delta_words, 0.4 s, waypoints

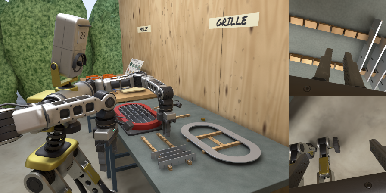R -138 412 703, 0 100 0, -18 0 -98, 110. L 90 484 1042, 0 100 1, 38 1 -93, 21. Base. Camera 569, -1 27 96, 100 4 0

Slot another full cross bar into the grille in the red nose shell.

R right 0 tipaway 0 L right 21 down 17 near 61 tipaway 0
